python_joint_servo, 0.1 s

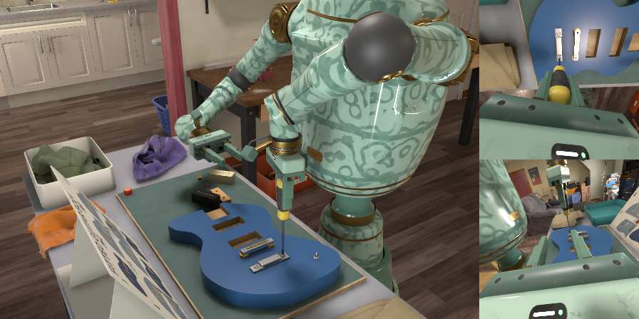R joints 6 51 -31 103 -65 76 57, 308 -146 206, -9 99 -7, 100 9 0, 44. L joints 112 24 -128 128 102 -65 103, 317 107 212, 0 0 -100, -27 -96 0, 28. Torso joints 409. Base. Camera 818 800 733, -44 -78 -44, -86 51 -3
right.servo_j([0.099, 0.889, -0.533, 1.804, -1.143, 1.329, 0.988])
right.gripper.move(0.044)
left.servo_j([1.957, 0.416, -2.236, 2.240, 1.780, -1.143, 1.793])
left.gripper.move(0.028)
torso.move(0.409)
base.move(0.000, 0.000, 0.000)

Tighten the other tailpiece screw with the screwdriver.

left.servo_j([1.945, 0.416, -2.237, 2.233, 1.772, -1.144, 1.759])
left.gripper.move(0.018)
